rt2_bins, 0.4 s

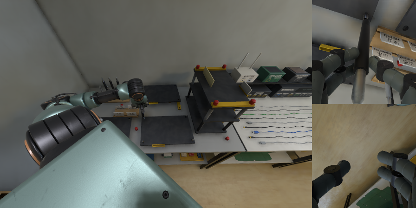R 227 -301 812, 9 -15 -98, 21 97 -12, 36, tips 0 -27 145, 12 26 147, -12 26 147. L 386 411 995, 24 26 -94, -83 55 -6, 10, tips 0 13 145, 12 -14 147, -12 -13 146. Base. Head 40 50. Camera 110 51 1542, 49 41 -77, 64 -77 0

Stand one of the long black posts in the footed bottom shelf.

0 128 128 128 128 128 128 182 128 128 128 128 128 128 128 128 128 130 128 124 123 132 128 255 128 128 128 128 128 128 128 128 128 128 128 128 128 128
